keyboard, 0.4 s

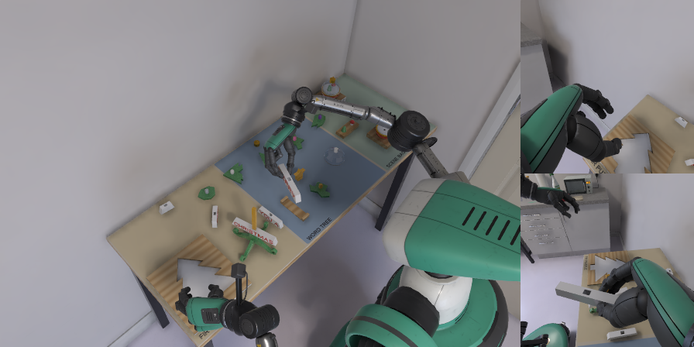R 72 947 769, 23 78 -58, -93 0 -37, 11, tips 15 34 124, 23 60 125, 7 59 125, -10 43 56, -22 42 51. L -139 951 412, -19 70 69, 96 0 27, 40, tips 15 -19 124, 24 -74 125, 7 -74 125, -10 -40 66, -21 -39 60. Base. Camera 1235, 0 78 63, 100 0 0

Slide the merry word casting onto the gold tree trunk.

R> x11 thumb -1 -7 3 index 1 2 1 middle 0 3 1 L> x1 B 28 -88 12.5
